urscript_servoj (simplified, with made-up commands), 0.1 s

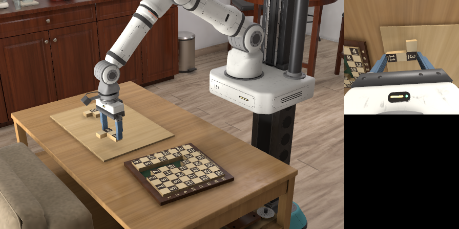R joints 3 51 85 0 44 -6, 678 -32 70, -1 0 -100, 5 -100 0, 82. Torso joints 562. Base. Camera 1390 1277 835, -54 -72 -43, -80 60 -2
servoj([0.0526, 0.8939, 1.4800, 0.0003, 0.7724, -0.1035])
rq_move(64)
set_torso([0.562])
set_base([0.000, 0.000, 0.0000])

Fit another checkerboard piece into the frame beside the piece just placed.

servoj([-0.0387, 0.8847, 1.5014, -0.0019, 0.7604, -0.3507])
rq_move(87)
set_base([0.000, 0.000, -0.0001])
